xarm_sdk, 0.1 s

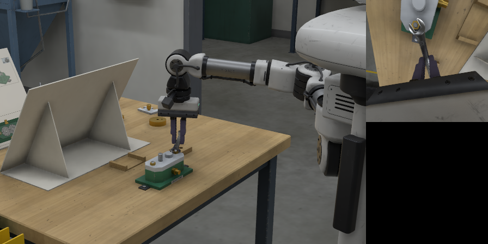R 818 -51 66, 1 1 -100, 76 65 1, 12. Base. Camera -402 1027 683, 70 -63 -33, -67 -74 0
arm.set_servo_cartesian([818.1, -51.2, 66.0, 179.4, 0.0, 130.9])
arm.set_gripper_position(94)
base.move(0.0, 0.0, 0.0)

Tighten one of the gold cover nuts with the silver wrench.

arm.set_servo_cartesian([814.2, -50.4, 65.0, 179.4, 0.0, 129.4])
arm.set_gripper_position(0)
base.move(0.1, -0.2, 0.0)
